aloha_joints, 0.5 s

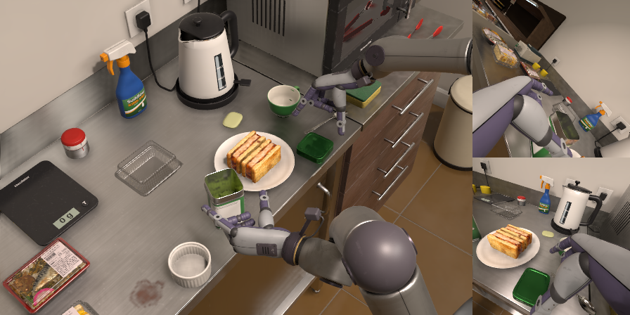R joints -2 31 81 6 33 -7, 625 -221 78, -3 37 -93, 99 10 0, 71, tips 17 -12 136, 28 114 138, 6 36 98, -11 30 88. L joints -27 32 127 43 -71 50, 575 138 126, 89 -43 -17, -43 -90 0, 72, tips 16 13 136, 28 -114 137, 6 -38 101, -11 -33 94. Camera 71 630 1045, 48 -48 -74, -73 -68 -3
[-0.467, 0.553, 2.222, 0.756, -1.235, 0.875, 0.68, 0.016, 0.013, 0.136, 0.028, -0.114, 0.137, 0.006, -0.038, 0.101, -0.011, -0.033, 0.094, -0.036, 0.541, 1.413, 0.112, 0.578, -0.123, 0.67, 0.017, -0.012, 0.136, 0.028, 0.114, 0.138, 0.006, 0.036, 0.098, -0.011, 0.030, 0.088]

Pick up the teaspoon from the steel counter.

[-0.434, 0.578, 2.284, 0.529, -1.337, 0.858, 0.40, 0.017, -0.008, 0.137, 0.026, -0.091, 0.139, 0.005, -0.037, 0.099, -0.011, -0.030, 0.089, -0.084, 0.530, 1.362, -0.124, 0.716, 0.173, 0.43, 0.017, 0.007, 0.136, 0.026, 0.097, 0.138, 0.005, 0.036, 0.099, -0.011, 0.030, 0.088]
